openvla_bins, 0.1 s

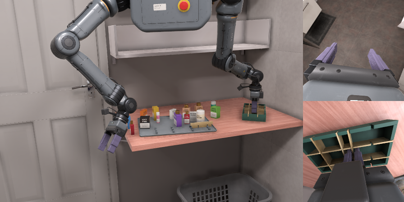R 612 56 1654, 4 97 25, -35 25 -90, 11. L -190 201 1169, -39 86 -32, -54 7 84, 94. Base. Camera 536, -4 -97 -25

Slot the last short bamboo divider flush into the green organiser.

128 123 127 128 128 128 31 128 128 128 128 128 128 255 128 128 128
